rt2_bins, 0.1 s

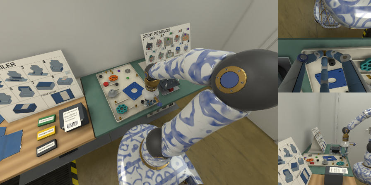R 297 -97 35, -1 0 -100, 51 86 0, 9, tips 0 -13 147, 11 6 147, -11 6 146. Base. Camera 6 117 613, 54 -27 -80, -45 -89 0

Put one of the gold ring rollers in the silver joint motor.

0 128 128 127 128 128 128 239 128 128 128 128 128 128 128 128 128 128 128 128
